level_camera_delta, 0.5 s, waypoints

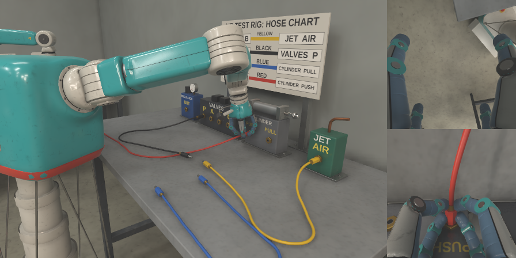R 177 331 946, 19 97 14, 19 -18 97, 15, tips 0 -13 121, 12 0 121, 0 15 122, -17 0 122. L -631 215 1256, 0 100 0, 90 0 -44, 126, tips 0 73 123, 73 0 123, 0 -73 123, -73 0 123. Base. Camera 385, 0 31 95, 100 1 0

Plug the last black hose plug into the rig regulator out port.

R498500499500500500526t500485502i516500502m500512501r490500501 L499500500
